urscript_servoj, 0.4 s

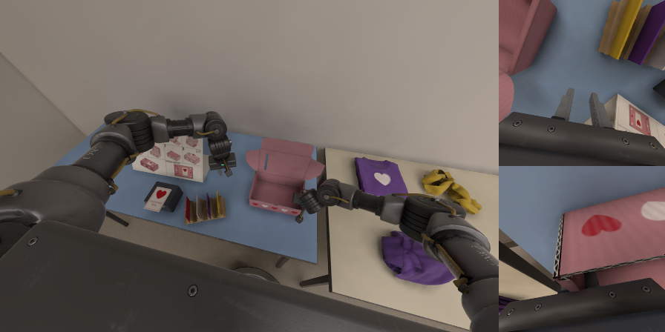R joints 57 23 -98 86 -42 -52 134, 547 -142 22, 48 0 -88, 0 100 0, 9. L joints 72 29 -92 87 -77 -21 170, 550 236 125, 11 5 -99, -40 92 0, 30. Torso joints 825. Base. Camera 128 18 773, 59 14 -79, 23 -97 0
servoj([0.9883, 0.3981, -1.7177, 1.5096, -0.7323, -0.9113, 2.3358]) # right
rq_move(234) # right
servoj([1.2619, 0.5092, -1.6103, 1.5114, -1.3372, -0.3730, 2.9586]) # left
rq_move(186) # left
set_torso([0.825])
set_base([0.000, 0.000, 0.0000])

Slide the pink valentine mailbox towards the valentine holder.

servoj([0.9855, 0.3977, -1.7425, 1.5053, -0.6830, -0.9211, 2.3114]) # right
rq_move(254) # right
servoj([1.2617, 0.5056, -1.6111, 1.4983, -1.3331, -0.3696, 2.9485]) # left
set_base([-0.097, 0.000, -0.0014])
